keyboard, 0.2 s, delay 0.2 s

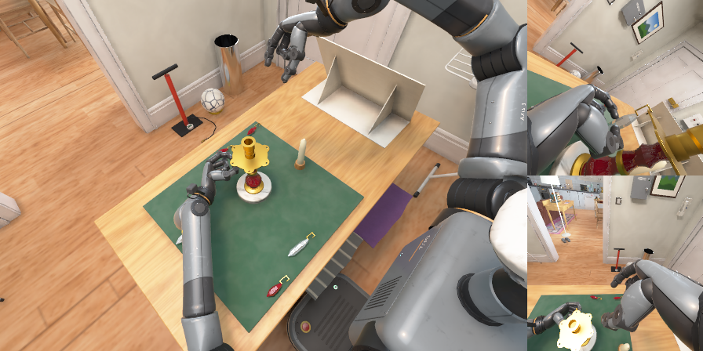R 24 341 503, -41 88 -26, -41 8 91, 33, tips 17 13 123, 27 80 125, 6 44 75, -13 40 67. L -108 626 456, 86 0 50, 49 -19 -85, 3, tips 17 -31 108, 25 -57 109, 6 -44 69, -13 -41 61. Camera 762, -3 84 54, 100 3 0

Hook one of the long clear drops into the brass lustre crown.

L> a1 q2 x3 thumb -1 1 0
